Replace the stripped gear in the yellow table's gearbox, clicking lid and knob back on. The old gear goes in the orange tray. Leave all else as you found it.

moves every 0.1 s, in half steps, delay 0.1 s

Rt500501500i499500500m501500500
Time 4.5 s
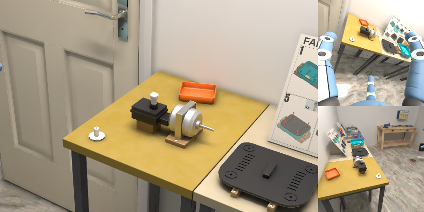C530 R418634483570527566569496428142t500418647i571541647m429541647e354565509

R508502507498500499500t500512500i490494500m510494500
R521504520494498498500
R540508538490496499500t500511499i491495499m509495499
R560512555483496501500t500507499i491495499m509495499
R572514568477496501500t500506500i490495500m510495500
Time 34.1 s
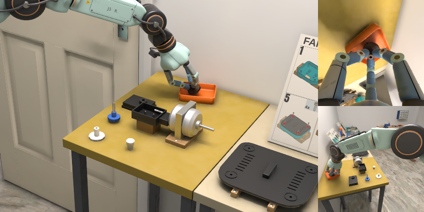C530 R531692614550586514581448528008t500487646i510506646m489506646e420614579

R501514498
R500510500i489493493m513492492
Rt500510496i487491492m515490491
Rt500511495i486490491m517489489
Ri485489490m518488489
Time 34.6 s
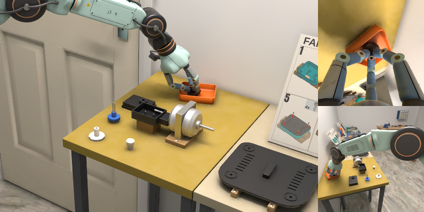C530 R531694614550585514581448528008t500489645i510507646m489507646e420615579

R500500500500500500500t500511494m518488488
hold
hold
hold
R500500500
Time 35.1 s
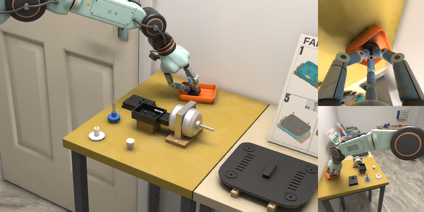C530 R531693614551585514581448528008t500489645i510506646m489506646e420615579

hold
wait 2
Rt500511494i485491490m516490489
R500504500t500505498i492496496m508495496
R498508499499500502500t500499500i501500500m499500500
R498508499t500498500i502501500m498501500
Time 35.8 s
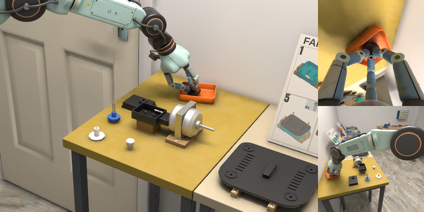C530 R531693614551585514581448528008t500488646i510506646m489506646e420615579

Rt500495500i504501500m497501500
Rt500493501i506502500m495503500
Ri506503500m494503500
Rt500493501i504502500m496502499
Rm498501500
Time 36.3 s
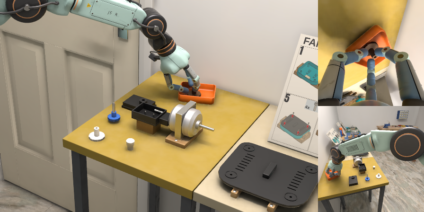C530 R531694614550586514581449528020t500484645i516509646m484510647e420616579

R500502500t500494501
R498500499t500494502
R496492499t500494502
R494484498t500495502m501500500
R492470498499500502500t500499501
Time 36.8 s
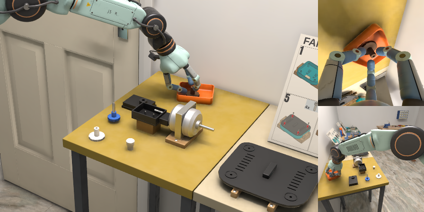C530 R530693613549586514581449528027t500478647i518510646m482511647e420615579

R492454493498500506500t500503500
R473456474497500510500
R445470448496500513500
R428486432496500518500
R423494428496500520500
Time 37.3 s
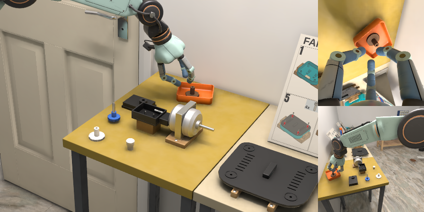C530 R523684607544589512584454529025t500479647i518510646m482511647e416603575

R423500426496500520500
R421500426496500520500
R421500426496500520500
R421500428494500517500
R421500426494500519500
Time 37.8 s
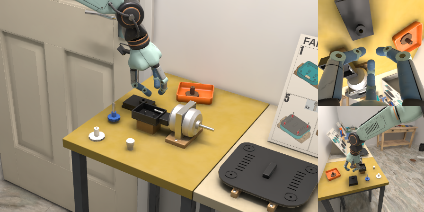C530 R502684587529595508590470530025t500479647i518510646m482511647e408586564

R421498426496500520500
R421500426496500520500
R421500426496500520500
R421502426496500520500
R424504429494500519500
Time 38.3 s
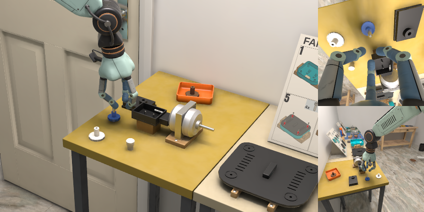C530 R480684566514599504594486531025t500479647i518510646m482511647e399575554

R439516442494500517500
R465532465496500513500
R484534484497500510500
R496516494498500506500
hold
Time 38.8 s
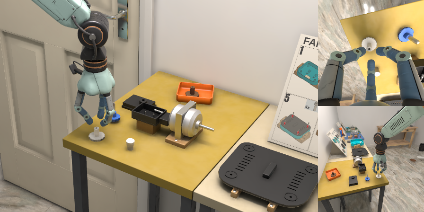C530 R467689553501600500595499532025t500479647i518510646m482511647e397574550

R500500500
hold
hold
R497514501
R494526500
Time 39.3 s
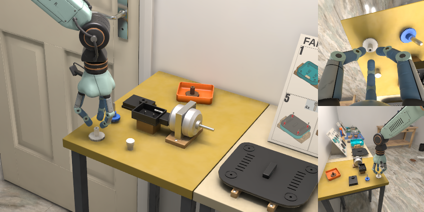C530 R467690553500600500595500532025t500479647i518510646m482511647e397574550

R496530499
R500528500
R500518500
hold
hold
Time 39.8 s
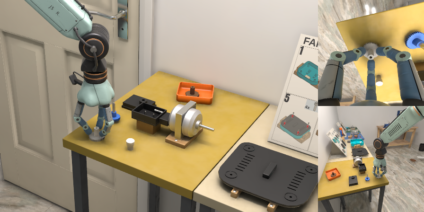C530 R466696553500600500595500532025t500479647i518510646m482511647e400577549

Rt500506500i496498501m504497500
hold
Rt500506499i496498500m504497500
Rt500506500i495497500m505497500
Rt500506500i495497500m505497500
Rt500505500i495497500m505497500
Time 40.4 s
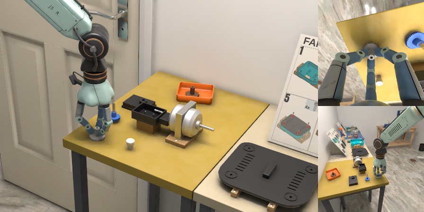C530 R466696553500600500595500532012t500487647i513508647m487507647e400577549

Rt500503498i496498498m504498498
Rt500508495i489494493m511494493
Rt500513492i483490488m517490488
Rt500514492i482490488m518490488
R500496500
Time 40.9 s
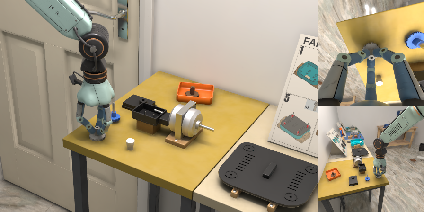C530 R466696553500600500595500532008t500489646i511506646m490506646e400577549

R503476503m517490489
R513454506
R541446518
R570448529
R585456536
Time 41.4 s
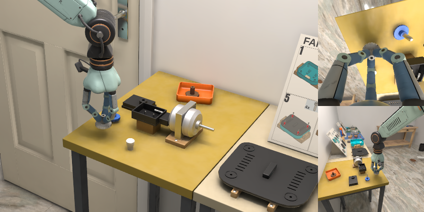C530 R472686556500600500595500532008t500489646i511506646m490506646e399576551

R589460538
R589462538
R583468536
R559496526
R534524513
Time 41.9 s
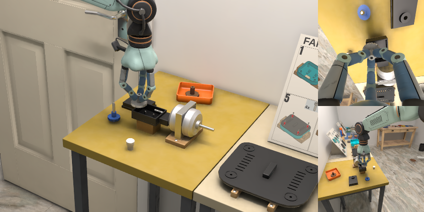C530 R495676566500600500595501532008t500489646i511506646m490506646e411590557

R515524505
hold
hold
hold
R498502499
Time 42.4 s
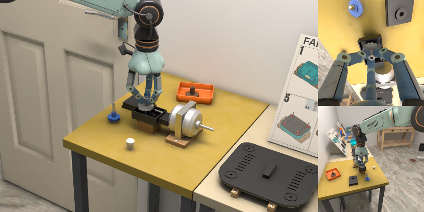C530 R498680567500600500595500532008t500489646i511506646m490506646e414596559

R498506499
R498510499
R498512499
R500512500
R500510500
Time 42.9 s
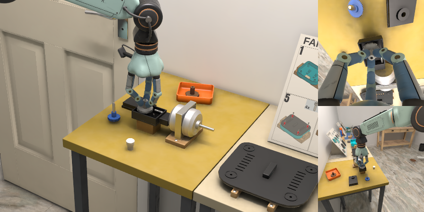C530 R498682567500600500595500532008t500489646i511506646m490506646e414596559

R500510500
R500510500
R500512500
R500512500
R500510500
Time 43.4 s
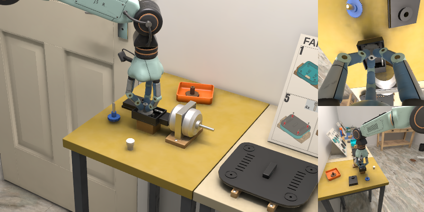C530 R498685567500600500595500532008t500489646i511506646m490506646e415597559

R500510500
R500508500
hold
R500500500m516489489
hold
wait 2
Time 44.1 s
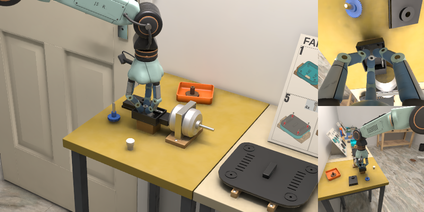C530 R498686567500600500595500532007t500489646i511506646m489506646e415598559

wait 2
Rt500507497i491495495m509494495
Rt500501500i499500500m501500500
Rt500498500i502501500m498501500
Rt500496500i503502500m497502500
Rt500493499i505503499m495503499
Rt500493500i505503500m495503500
Rt500496500i503502500
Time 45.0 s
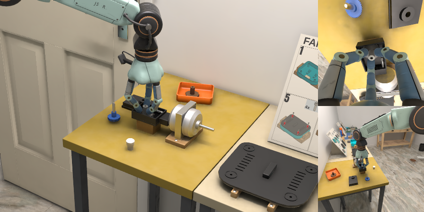C530 R498687567500600500595500532018t500483646i515509646m485508646e415598559

Rm499501500
R497486501500502500500
R495464503500504500500
R476454509500506500500
R445458520500510500500
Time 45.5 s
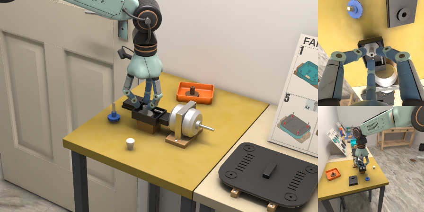C530 R497682568500600500596500529023t500481646i517510646m483510646e414596559

R424470528500514500500
R412488532500514500500
R424510528501512503500
R455528517501510503500
R480530508
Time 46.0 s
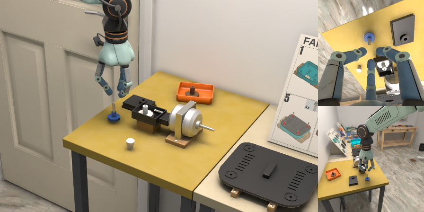C530 R477678574501600500598499518023t500481646i517510646m483510646e401577559

R495518503
hold
hold
hold
R500512500
R500526500500502500500
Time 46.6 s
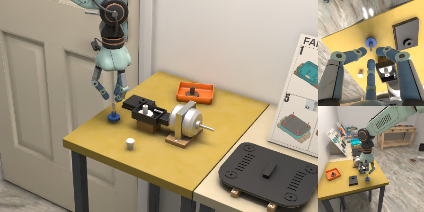C530 R476682575500600500599500517023t500481646i517510646m483510646e401577560

R501534498
R501534498
R500532500
R500526500
R500514500
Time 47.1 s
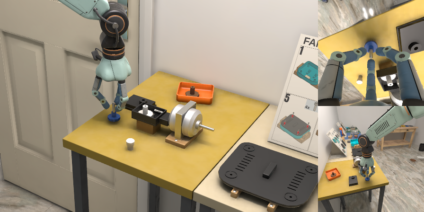C530 R476690575500600500599500516023t500481646i517510646m483510646e404581560

hold
R500500500
hold
Rt500505500i496498500m503498500
hold
Ri496498500m503498500
Rt500505500i496498500m504498500
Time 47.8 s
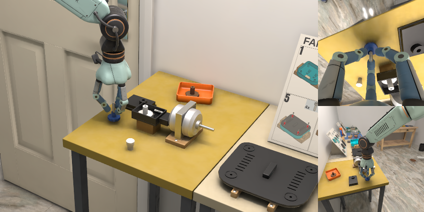C530 R476692575500600500599500516017t500484646i515509646m485509646e404581560

Ri496498500m504498500
Rt500505500i496497500m504498500
Rt500505500i496497500m504497500
Rt500505500i496497500m504497500
Rt500499500i499500500m502499500
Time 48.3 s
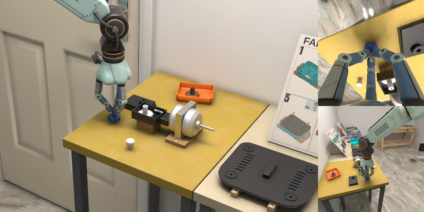C530 R476692575500600500599500516006t500490647i510506647m490506647e404581560

Rt500505497i493496496m506496496
R500502500t500510494i487492491m513493491
Rt500515492i482490488m517490488
R500496500m516491489
R503476499
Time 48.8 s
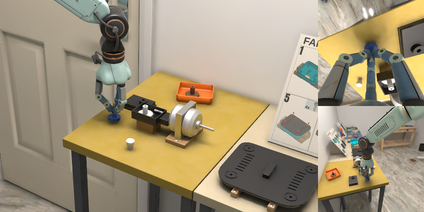C530 R476692575500600500599500516002t500492646i509505646m492505646e404581560

R509456497i484490489
R529442488
R556438478
R573444469
R581454466
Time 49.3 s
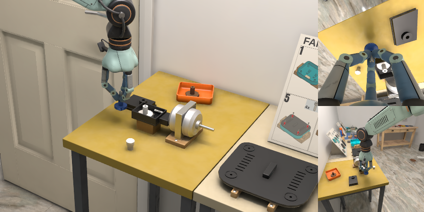C530 R482680572500600500599500516002t500492646i508505646m492505646e404581559

R583462466
R580474469498498499500
R556502476
R529530488
R510526495
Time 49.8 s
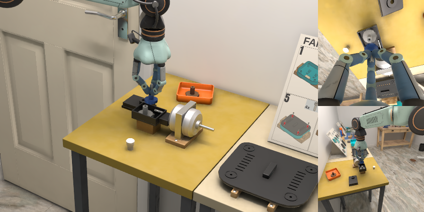C530 R502672564499600500599501517002t500492646i508505646m492505646e416600558

hold
hold
hold
hold
R500504500503500499500
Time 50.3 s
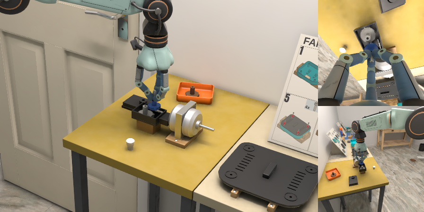C530 R504675564500600500599500517002t500492646i508505646m492505646e418602558

R498506499504500499500
R498508499504500499500
R500510500
R500510500
R500510500
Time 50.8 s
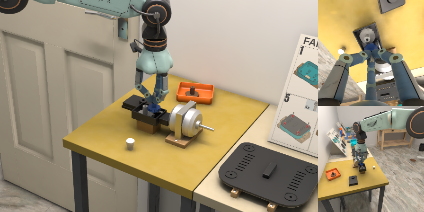C530 R504677564501600502599499517002t500492646i508505646m492505646e417602557

R500510500
R500510500
R500510500
R500510500
R500510500
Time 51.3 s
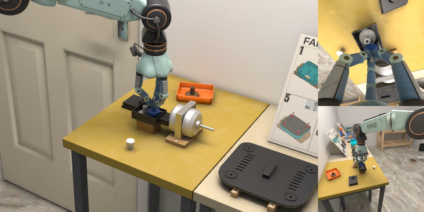C530 R504680564501600502599499517002t500492646i508505646m492505646e418603557

R500510500
R500510500
R500508500
hold
R499504502
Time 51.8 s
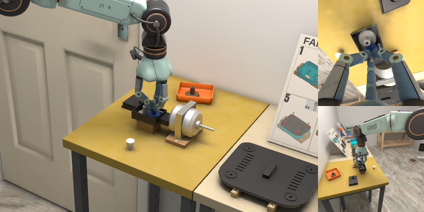C530 R504682564501600502599499517002t500492646i508505646m492505646e418603557

hold
R500500500m514491490
hold
hold
hold
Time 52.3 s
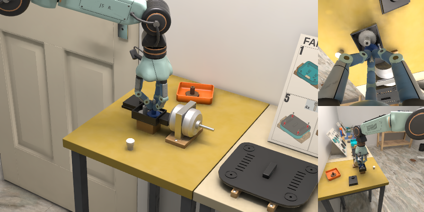C530 R504682564501600502599499517002t500492646i508505646m492505645e418603557

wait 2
Rt500510494i488492492m511493493
R500498500t500503498i496497498m504498498
Rt500499500i501501500m499500500
R500494500t500497500i503502500m497502500
R500474500t500495500i504502500m496502500
R499456502500504500500t500481500i515508500m485509500
R497448510499516502500t500474500i523513500m476514500
R493454521499526502500t500470500i526515500m473515501
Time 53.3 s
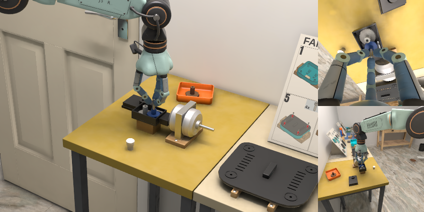C530 R504677564501600502599499516016t500484646i514508646m486508646e417601557

R488476538499532502500t500479500
R480502554497534501500t500489500
R476524566497534501500
R474532572500534500500m499501500
R473538575500534500500
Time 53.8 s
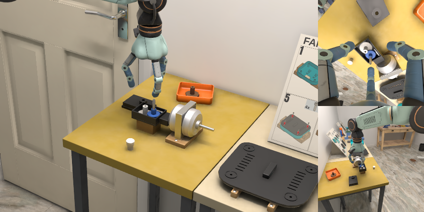C530 R499673575500600501599500487075t500454647i539522646m460523647e414596563

R472538573500532500500
R476540568500532500500
R479544558499532502500
R488544536499526502500
R494538517500518500500
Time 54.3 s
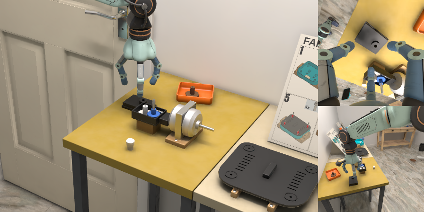C530 R492684594500600500590500457076t500454647i540523646m460523647e413594571

R498522506
R497506501500502500500
hold
hold
R503520499
